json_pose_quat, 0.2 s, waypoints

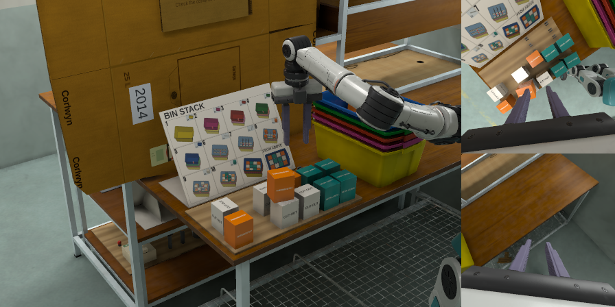R 425 -328 1209, 45 9 -89, -20 -96 -20, 38. L 136 613 1149, -1 -2 -100, 7 -100 2, 43. Base. Camera -1343 894 1869, 89 -6 -45, -8 -100 -2
{"right": {"position": [0.425, -0.328, 1.209], "rotation": [0.075, -0.965, 0.122, -0.221], "gripper": 0.038}, "left": {"position": [0.136, 0.613, 1.149], "rotation": [0.010, 0.999, 0.034, -0.007], "gripper": 0.043}, "base": [0.000, 0.000, 0.000]}

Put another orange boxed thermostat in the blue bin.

{"right": {"position": [0.425, -0.327, 1.209]}, "left": {"position": [0.112, 0.643, 1.117], "rotation": [0.002, 0.995, 0.099, -0.002], "gripper": 0.070}}
